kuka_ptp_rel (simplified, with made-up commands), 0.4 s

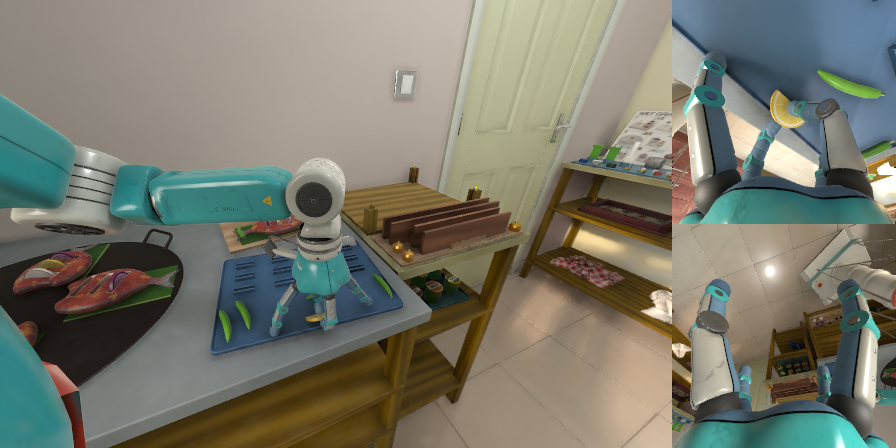R joints 90 102 -58 123 122 -104 -42, 301 -379 423, 0 0 -100, 0 100 0, 126, tips 0 -73 123, 72 0 123, 0 72 123, -72 0 123. L joints 24 46 -43 113 -130 94 115, 354 263 17, 0 0 -100, 48 88 0, 13, tips 0 14 121, 76 0 122, 0 -12 121, -83 0 119. Torso joints 529. Base. Head 40 27. Camera 146 59 332, 68 57 -45, 64 -77 0

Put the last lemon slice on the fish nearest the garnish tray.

R: PTP_REL {A1 -0.02, A2 0.08, A3 0.00, A4 0.03, A5 0.01, A6 0.03, A7 -0.05}
L: PTP_REL {A1 0.47, A2 0.58, A3 0.26, A4 0.05, A5 0.25, A6 0.61, A7 -0.20}
L: GRIP(1.8)
L: SET_thumb({thumb_x 0.0, thumb_y -2.6, thumb_z -1.0})
L: SET_index({index_x -1.2, index_y 0.0, index_z 1.3})
L: SET_middle({middle_x 0.0, middle_y 4.1, middle_z -1.5})
